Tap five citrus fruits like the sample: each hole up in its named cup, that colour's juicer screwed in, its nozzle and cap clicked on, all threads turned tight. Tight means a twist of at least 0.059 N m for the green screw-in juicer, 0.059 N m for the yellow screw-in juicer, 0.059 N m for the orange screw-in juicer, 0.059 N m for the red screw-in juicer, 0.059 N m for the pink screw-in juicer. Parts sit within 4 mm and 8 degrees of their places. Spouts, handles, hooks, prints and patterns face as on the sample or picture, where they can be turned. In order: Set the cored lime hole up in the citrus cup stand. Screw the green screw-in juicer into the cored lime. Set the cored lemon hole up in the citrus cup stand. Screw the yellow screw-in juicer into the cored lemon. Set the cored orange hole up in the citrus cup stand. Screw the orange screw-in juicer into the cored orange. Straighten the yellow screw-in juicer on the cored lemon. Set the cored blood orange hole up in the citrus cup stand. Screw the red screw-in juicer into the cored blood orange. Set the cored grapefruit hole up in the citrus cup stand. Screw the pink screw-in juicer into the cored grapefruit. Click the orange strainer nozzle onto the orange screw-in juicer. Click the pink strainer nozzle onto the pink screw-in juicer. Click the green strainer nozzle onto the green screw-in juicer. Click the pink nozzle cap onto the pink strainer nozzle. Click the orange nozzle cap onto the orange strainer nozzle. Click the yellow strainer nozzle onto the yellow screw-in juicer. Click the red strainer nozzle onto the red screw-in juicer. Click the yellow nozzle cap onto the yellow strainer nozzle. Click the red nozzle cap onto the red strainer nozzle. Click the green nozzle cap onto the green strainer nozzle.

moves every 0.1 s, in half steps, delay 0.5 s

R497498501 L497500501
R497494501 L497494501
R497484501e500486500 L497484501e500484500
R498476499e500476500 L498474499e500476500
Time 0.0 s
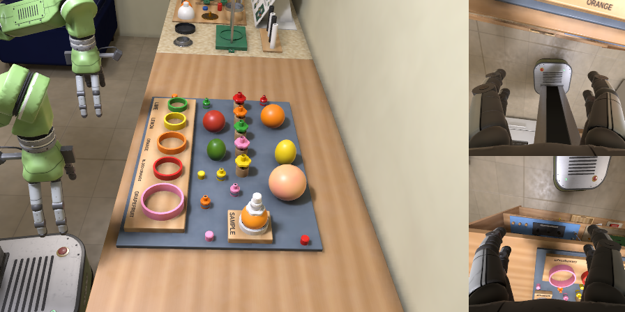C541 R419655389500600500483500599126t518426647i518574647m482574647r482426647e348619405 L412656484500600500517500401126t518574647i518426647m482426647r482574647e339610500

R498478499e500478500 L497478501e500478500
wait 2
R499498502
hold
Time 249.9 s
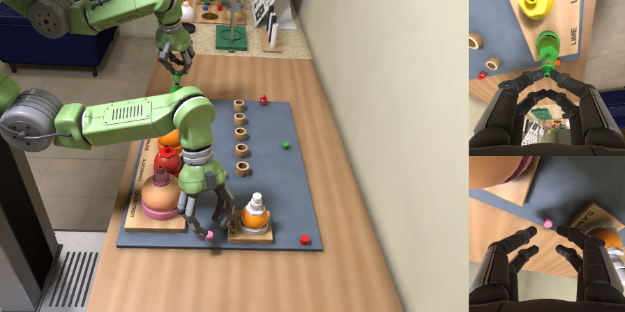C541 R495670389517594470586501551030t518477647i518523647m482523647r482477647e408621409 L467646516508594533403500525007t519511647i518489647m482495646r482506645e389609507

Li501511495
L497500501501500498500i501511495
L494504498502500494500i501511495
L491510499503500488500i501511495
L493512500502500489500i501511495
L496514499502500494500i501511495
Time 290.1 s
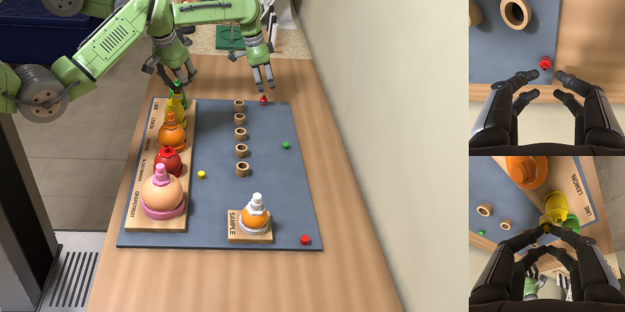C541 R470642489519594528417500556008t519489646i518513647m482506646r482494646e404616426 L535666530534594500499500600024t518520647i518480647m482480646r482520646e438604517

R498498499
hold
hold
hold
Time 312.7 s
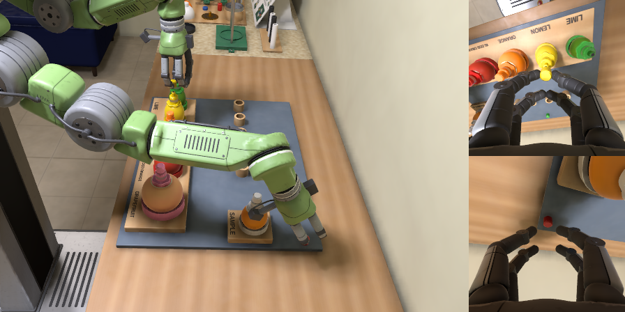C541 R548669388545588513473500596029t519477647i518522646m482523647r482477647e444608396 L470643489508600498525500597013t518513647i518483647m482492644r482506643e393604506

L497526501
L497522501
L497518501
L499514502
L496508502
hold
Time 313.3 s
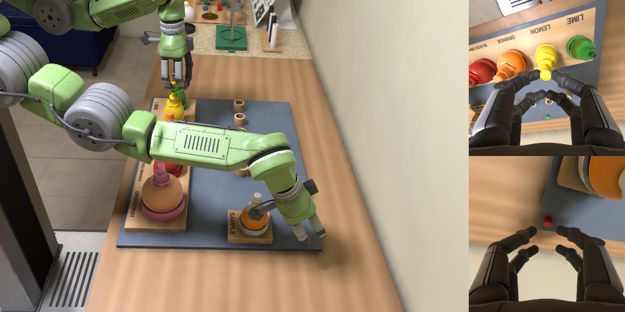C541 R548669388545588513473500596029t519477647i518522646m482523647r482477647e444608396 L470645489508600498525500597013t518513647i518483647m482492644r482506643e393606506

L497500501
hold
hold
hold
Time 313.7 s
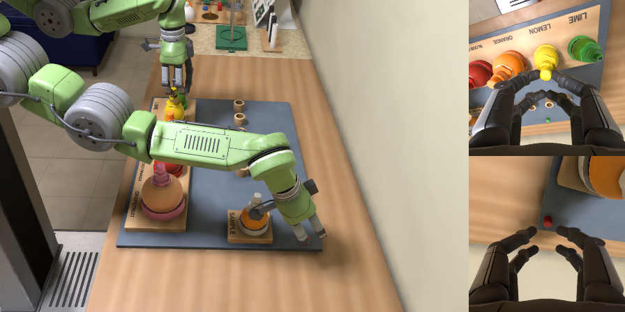C541 R548669388545588513473500596029t519477647i518522646m482523647r482477647e444608396 L470650489508600498525500597013t518513647i518483647m482492644r482506643e392608506

hold
Lt500497499i500505499m500501500r500499500
L497496501t500501500i500501500m500501500r500499500
Li500499500m500499500r500501500
L497496501t500502500i500499500m500498500r500502500
L497488501t500502500i500498500m500497500r500503500
L497478501t500503500i500497500m500497500r500504500
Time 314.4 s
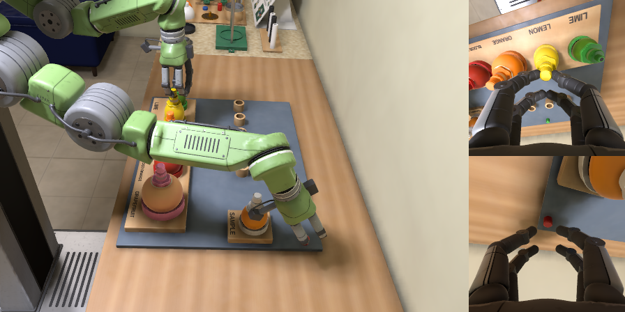C541 R548669388545588513473500596029t519477647i518522646m482523647r482477647e444608396 L470650489508600498525500597013t518513647i518483647m482492644r482506643e392608506

L494478501t500505499i500496499m500494501r500508501
L494482501t500504500i500498499m500493502r500509502
Li500500499m500493502r500508503
Li500501500r500505502
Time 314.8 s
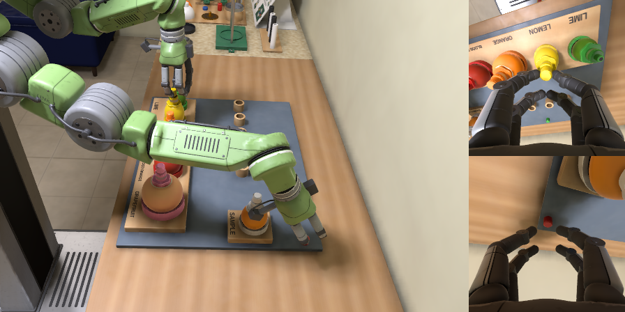C541 R548669388545588513473500596029t519477647i518522646m482523647r482477647e444608396 L470650489508600498525500597017t518515647i518482647m482491644r482507644e392608506

Lm500497501r500503501
L499498502
Lt500496499i500502500m500501500r500498500e508526498
L497496501t500494499i500505500m500504500r500496500
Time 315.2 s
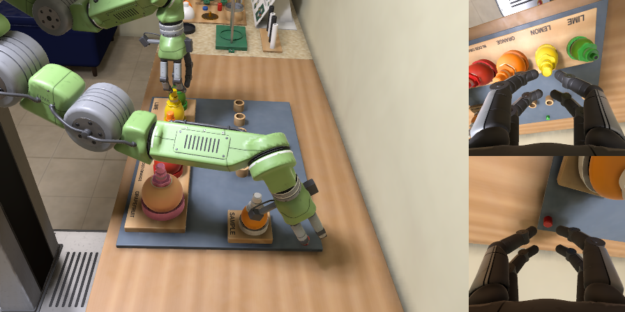C541 R548669388545588513473500596029t519477647i518522646m482523647r482477647e444608396 L470646489508600498525500597024t518519646i518479647m482486645r482514644e392606506

Lt500494500
Lt500496500i500505500m500504500r500496500
Lt500496500i500505500m500504500r500496500
L497500501t500495500i500505500m500504500r500496500
L497502501i500505500m500504500r500496500
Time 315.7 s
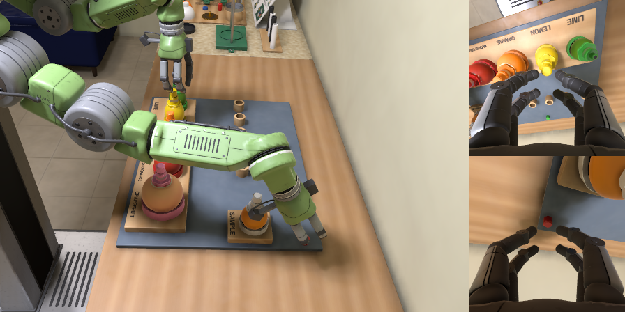C541 R548669388545588513473500596029t519477647i518522646m482523647r482477647e444608396 L470646489508600498525500597024t518520647i518480647m482481646r482519646e393606506

L499502502t500496500i500505500m500504500r500495500
L499502502t500495500i500505500m500504500r500495500
Li500505500m500504500r500495500
Lt500497500i500505500m500504500r500495500
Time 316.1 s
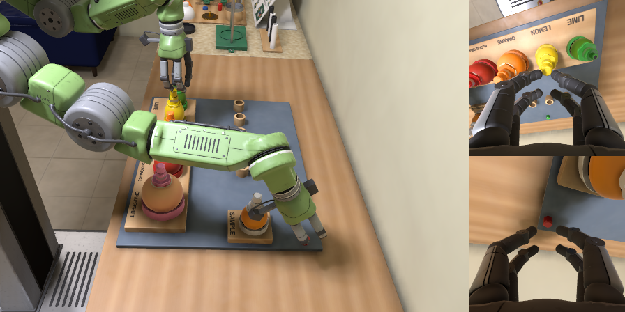C541 R548669388545588513473500596029t519477647i518522646m482523647r482477647e444608396 L470645489508600498525500597011t518513646i518486647m482486646r482514646e393607506

L497500501t500498500m500504500
L497502501t500495498i500507497m500505498r500495498
L497514501m500506498r500494498
L496528502t500494498i500507497
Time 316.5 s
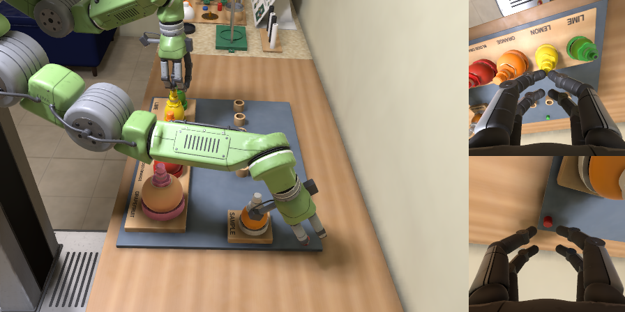C541 R548669388545588513473500596029t519477647i518522646m482523647r482477647e444608396 L470646489508600498525500597002t518508646i518491647m482490646r482510646e393607506

L493538503t500488495i500516493m500514493r500485493
L493548503t500475485i500535477m500534477r500466476
L496550502t500464472i500548457m500547457r500453456
L496546502t500463471i500550455m500548455r500453454
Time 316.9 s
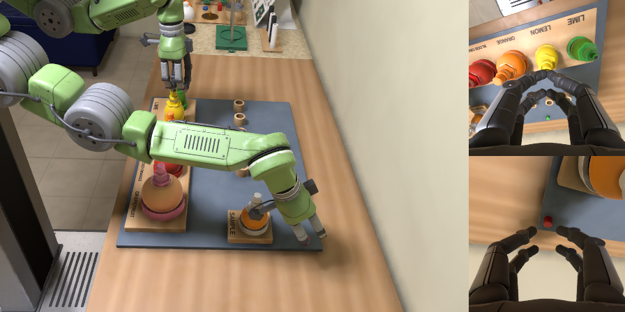C541 R548669388545588513473500596029t519477647i518522646m482523647r482477647e444608396 L470646489508600498525500597000t518506647i518493647m482493647r482506647e393607506

L496534499i500549456
L496520499t500465473m500547456
L498510499
L498502499
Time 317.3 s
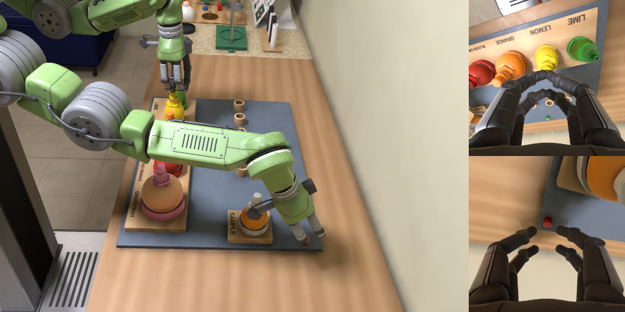C541 R547669388545588513473500596029t519477647i518522646m482523647r482477647e445608396 L470647489509600498525500597000t518504646i518494646m482494646r482505647e393608506

hold
L496502499
L496502502
Le501522498
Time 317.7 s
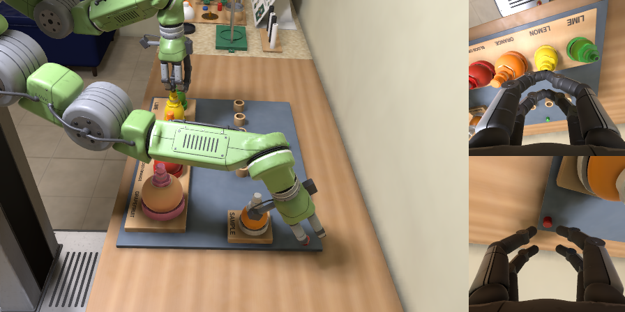C541 R548669388545588513473500596029t519477647i518522646m482523647r482477647e445608396 L470647489507600499525499597000t518503645i518494645m482495645r482504646e393608506

hold
hold
hold
R505512503 L497502501t501469477i500545462m500543463r500457462
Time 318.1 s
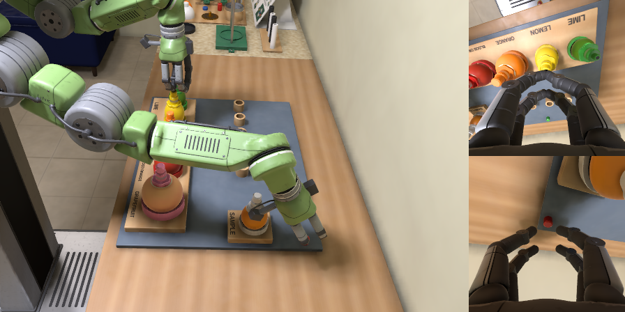C541 R548669388545588513473500596029t519477647i518522646m482523647r482477647e444608396 L470647489508600498525500597000t518503645i518494645m482495645r482504646e393608506

R512526508 L497500501t501487491i500525484m500524484r500477483
R515532510499502497500 Lt500510500i500496499m500495498r500506498
R515530510 L499496502t500519502i500484501m500483501r500518501
R512528508 L497480501t500516502i500483502
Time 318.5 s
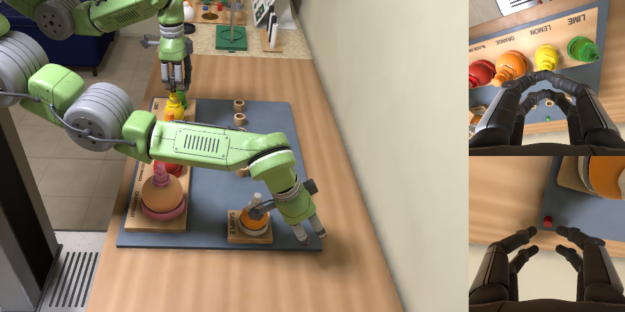C541 R548669388545588513473500596029t519477647i518522646m482523647r482477647e444608396 L470647489508600498525500597000t518503645i518494645m482495645r482504646e393609506

R509520504 L496462502
R502510501500500500500 L496458502
L497464501
R497500501i500501501 L497478501
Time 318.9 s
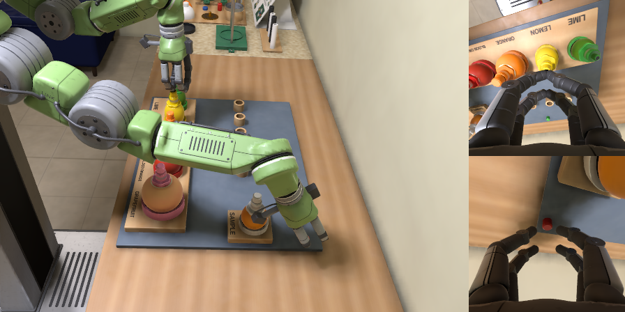C541 R551674389545588512473500596029t519477647i518522646m482523647r482477647e447606397 L470647489508600498525500597000t518506645i518495645m482494645r482505645e393609506

Le511520498
hold
Le509526497
Le508524498
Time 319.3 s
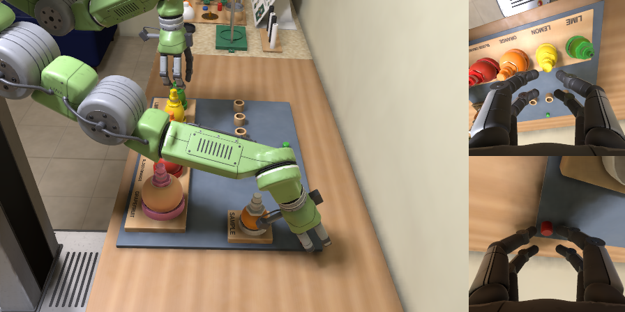C541 R553678390546588512473500596029t519477647i518522646m482523647r482477647e450604397 L470641489508600498525500597027t518522647i518479646m482479646r482521646e394605506

Ri500502501 Le508524498
hold
Rt500503500i500498500m500497500r500503500
Rt500508500i500492500m500492500r500509500
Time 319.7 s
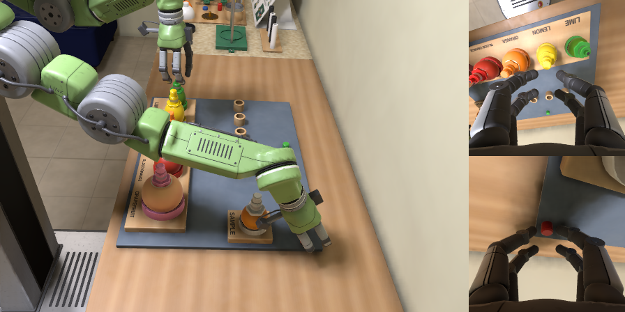C541 R553678390546588512473500596029t519477647i518522646m482523647r482477647e451603397 L470639489508600498525500597027t518522647i518478646m482478646r482522647e394604506

Ri500495500m500490500r500505500 Le507520497
Ri500495500m500495500r500505500 Le507520497
Rt500501500i500495500m500495500r500505500 Le507520497
Rt500499500 Le507520497
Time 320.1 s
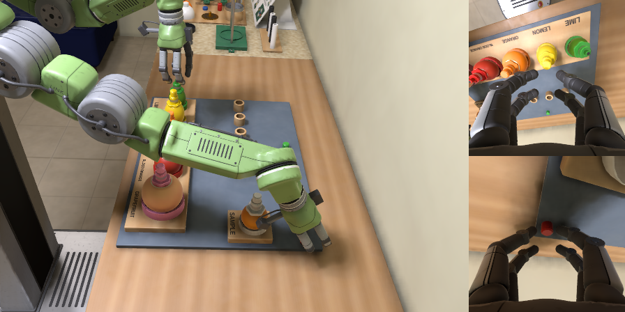C541 R553678390546588512473500596029t519477647i518522647m482523647r482477647e451603397 L470639489508600498525500597027t518522647i518478646m482478646r482522647e394604506

Rt500502499i500498499m500498499r500502499 Le507520497
Rt500506498i500495498m500494497r500505497 Le507520497
Rt500509497i500492497m500491496r500508496
hold
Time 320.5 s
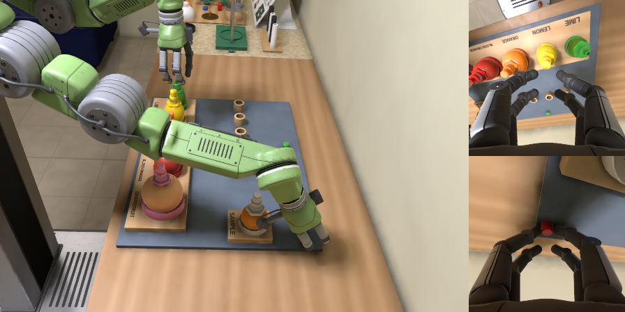C541 R553678390546588512473500596017t519485647i518518647m482515647r482484647e451603397 L470639489508600498525500597027t518522647i518478646m482478646r482522647e394604506

Ri500490497
Rr500503499
Rm500497499
R497496501 L501500498t500501500i500499500m500499500r500501500
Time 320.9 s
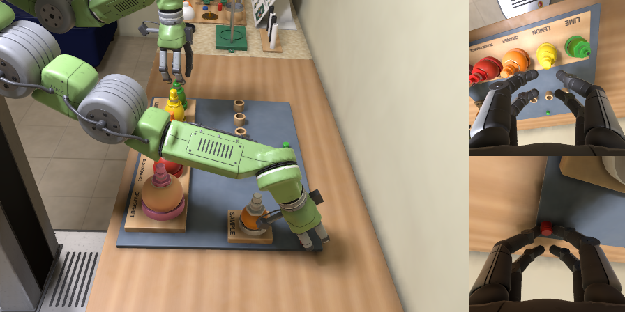C541 R553678390546588512473500596014t519486646i518516646m482510645r482489645e451603397 L470639489508600498525500597027t518522647i518478646m482478646r482522647e394604506

R496478499 L518508495499500497500
R497456501t500505499i500492498m500499500r500501500 L539516492498500492500
R499428502t500503499i500495498m500502501r500498501 L561526487498500489500r500501500
R498410503i500494498m500501501r500500501 L576530486496500488500
R491396506500502500500t500505498i500493497m500499499r500501499 L588534483495500485500
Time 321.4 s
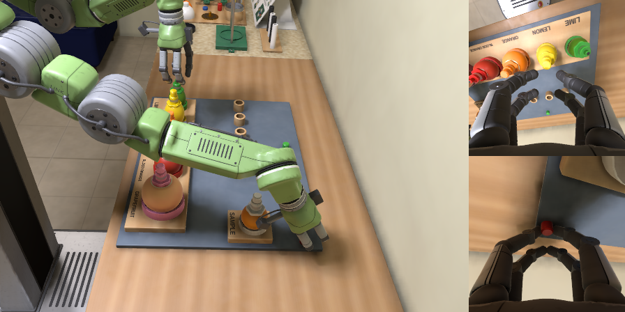C541 R553678390546588512473500596013t519487646i518515646m482506644r482493644e451603397 L470639489508600498525500597027t518522647i518478646m482478646r482522647e394604506

R481394511500504500500t500506498i500492497m500497499r500503499 L593536482497500483500
R454412527502510501500i500491497r500503499 L593536482497500483500
R427438543502518501500t500507498m500496499r500503499 L591536481495500482500
R407466554502524501500 L591536481495500482500
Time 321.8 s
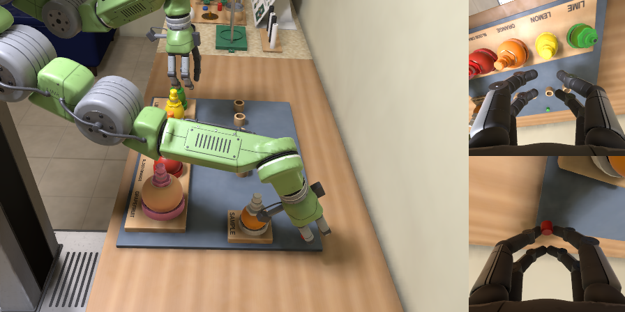C541 R553671390546588512474500596013t519486646i518515646m482507644r482492644e449604397 L478642487512599497525500597029t518523647i518477646m482477646r482523647e400608505

R399484558500526500500 L590536483497498483500
R398496560499526502500 L591536481497500483500
R398498560501528503500 L592538479495500482500
R399498558502528501500 L594538480496500481500
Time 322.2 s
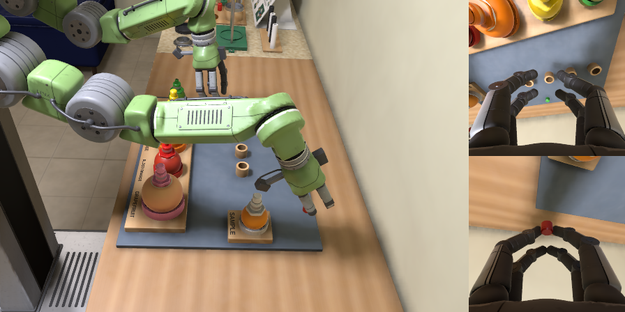C541 R549651392547588510477500597013t519486646i518515646m482506644r482493644e443605399 L497650484521598495525500597029t518523647i518477646m482477646r482523647e412612502

R399498558502526501500t500505498i500492497m500499499r500502499 L591536481496500481500
R398498560502526501500 L587534480497500483500
R398496560501528503500 L580530483495500485500
R398498560501528503500i500491497m500498499 L561522487496500488500
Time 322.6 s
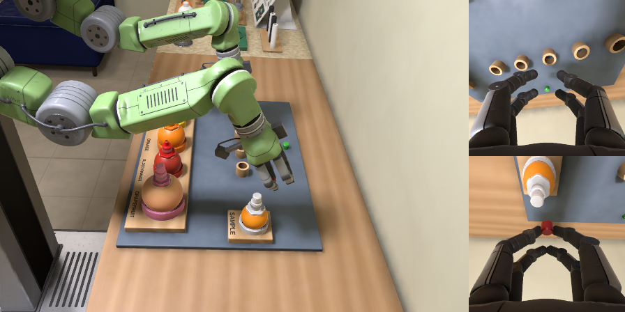C541 R529646403548588502495501600012t519487647i518515646m482506644r482493644e425614407 L517657480530595492525500597029t518523647i518477646m482477646r482523647e423613500

R398498560502528501500t500506497m500497499r500503499 L540516493499500490500
R399498558502526501500t500507497i500490497m500496499r500504499 L519508496
R401498557501526503500
R411498552499524502500
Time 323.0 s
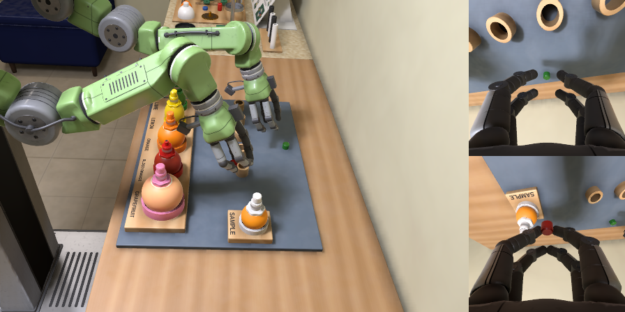C541 R509646415548588493515500599012t519487647i518515646m482506644r482493644e407619412 L536665476540591490525500597029t518523647i518477646m482477646r482523647e435611498

R424498543500520500500 L496498499498498499500
R445500533502514501500
R463500524501510503500
R480502513501506503500 L500500500
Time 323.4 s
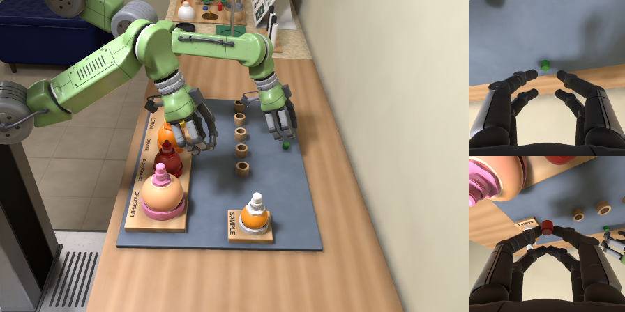C541 R488645426545588484534499594011t519487646i518515646m482506644r482493644e392619412 L546669474545588489525500597029t518523647i518477646m482477646r482523647e442607496

Rt500504499i500493498m500499500r500501500
Rt500503499i500495498m500501500r500499500
R497498501
hold
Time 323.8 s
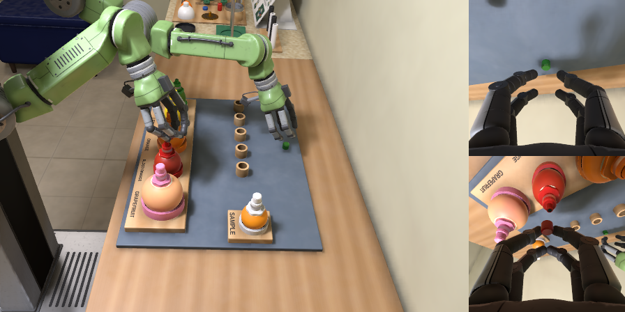C541 R472644435543588478547500588011t519487646i518515646m482506644r482493644e385617410 L546669474546588488524500597029t518523647i518477646m482477646r482523647e442607496

Ri500495499
hold
hold
L497498501
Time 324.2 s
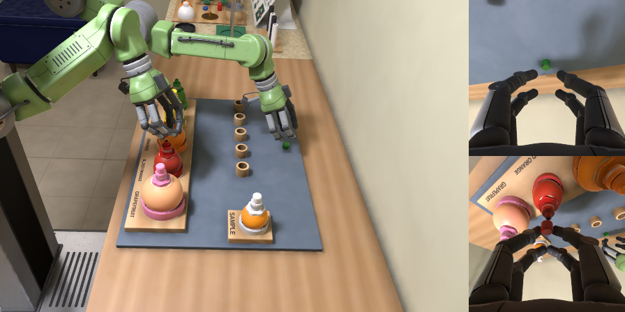C541 R470645436541588477549500587012t519487647i518515646m482507645r482492645e384616410 L547669474546588488524500597029t518523647i518477646m482477646r482523647e442607496

hold
R498500499
Re502512501 Le500514500
hold
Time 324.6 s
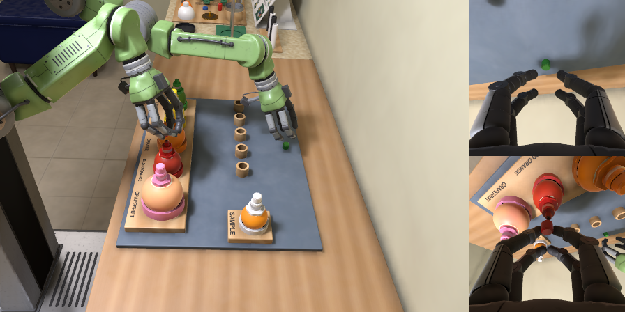C541 R470645436541588477549500587012t519487646i518515647m482507645r482492645e385616410 L546669474546588488524500597029t518523647i518477646m482477646r482523647e442607496

hold
hold
R501510503
R503520502
R503524502
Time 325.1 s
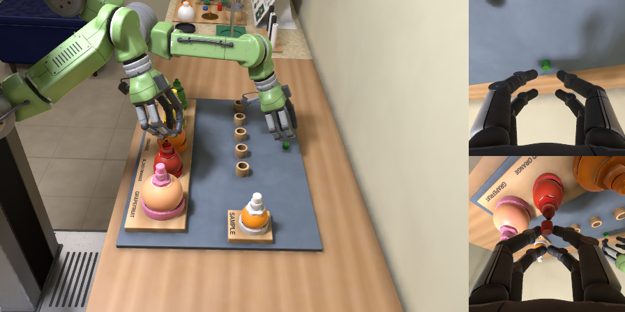C541 R470645436541588477549500587012t519487646i518515647m482507645r482492645e385617410 L546669474546588488524500597029t518523647i518477646m482477646r482523647e442608496

R501520503
R497518501
R497516501
hold
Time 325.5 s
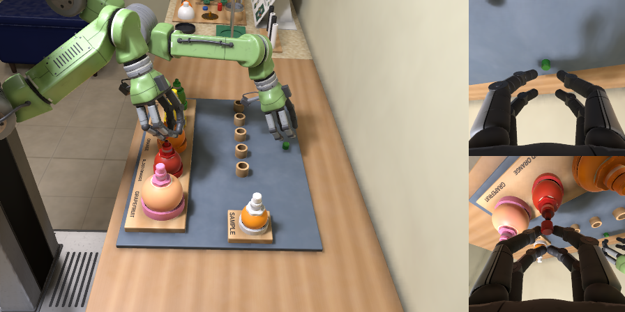C541 R470646436541588477549500587012t519487646i518515647m482507645r482492645e385617410 L546669474546588488524500597029t518523647i518477646m482477646r482523647e442609496

R497502501
hold
hold
hold
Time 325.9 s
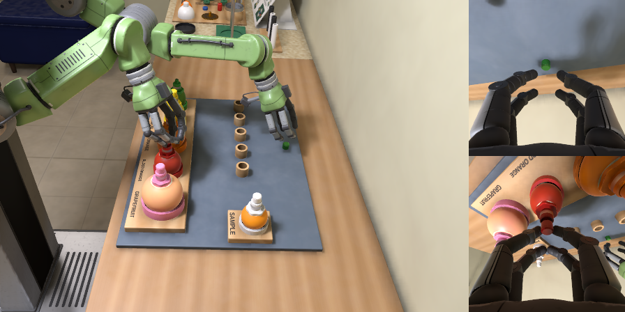C541 R471651436541588477549500587012t519487646i518515647m482507645r482492645e384619410 L546669474546588488524500597029t518523647i518477646m482477646r482523647e442609496

hold
hold
R497498501t500502499i500497499
Rt500501500i500499500
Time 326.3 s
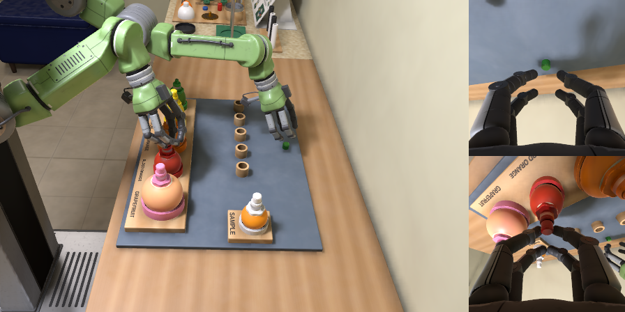C541 R471652436541588477549500587012t519487646i518515647m482507645r482492645e384619409 L546669474546588488524500597029t518523647i518477646m482477646r482523647e442609496

R497496501t500499500i500501500m500501500r500499500
Rt500498500i500502500m500502500r500498500
R497486501t500497500i500502500m500503500r500497500
R496476502t500497500i500503500m500504500r500496500
R495474504t500496500i500504500m500509501r500492501
R492480504i500502500m500509502r500492502
hold
